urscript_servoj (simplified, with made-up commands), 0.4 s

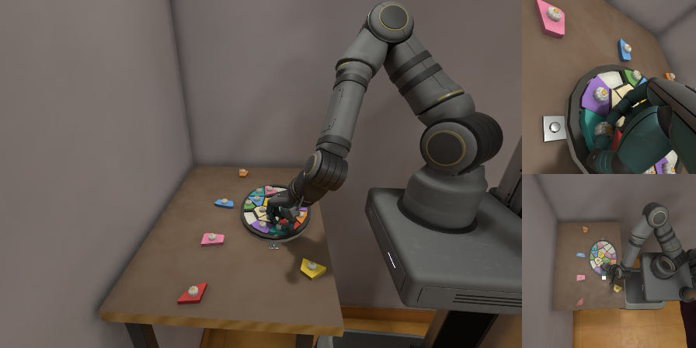R joints 52 42 66 141 75 -63 -45, 394 -2 873, -1 0 -100, 72 -69 -1, 6, tips 15 25 91, 15 50 92, 6 37 58. Torso joints 578. Base. Camera 383 513 1289, 9 -88 -47, -99 -10 -1
servoj([0.9121, 0.7335, 1.1584, 2.4546, 1.3091, -1.0990, -0.7795])
rq_move(235)
set_thumb([0.015, 0.025, 0.091])
set_index([0.015, 0.050, 0.092])
set_middle([0.006, 0.037, 0.058])
set_torso([0.578])
set_base([0.000, 0.000, 0.0000])

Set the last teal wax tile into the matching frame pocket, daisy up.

servoj([0.8942, 0.7486, 1.1356, 2.4518, 1.2887, -1.1031, -0.7651])
rq_move(246)
set_thumb([0.015, 0.027, 0.090])
set_index([0.016, 0.048, 0.090])
set_base([0.000, 0.000, 0.0003])
